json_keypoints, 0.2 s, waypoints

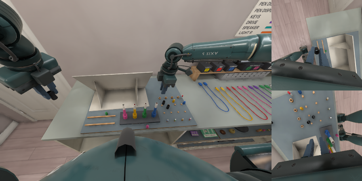R 452 -184 197, 0 1 -100, -100 6 0, 20. L 344 271 328, 11 23 -97, 91 -42 0, 16. Base. Head -4 46. Camera 110 -6 556, 70 -5 -71, -8 -100 0
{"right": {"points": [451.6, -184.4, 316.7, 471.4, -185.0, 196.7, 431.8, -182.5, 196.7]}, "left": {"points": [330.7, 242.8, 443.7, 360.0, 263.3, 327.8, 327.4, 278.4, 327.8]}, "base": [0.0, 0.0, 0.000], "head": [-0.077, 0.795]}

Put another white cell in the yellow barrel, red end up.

{"right": {"points": [467.6, -227.9, 310.5, 486.9, -232.1, 190.5, 448.3, -223.4, 190.5]}, "left": {"points": [330.8, 242.7, 443.8, 352.9, 266.6, 327.9, 334.7, 275.1, 327.9]}, "head": [-0.075, 0.795]}
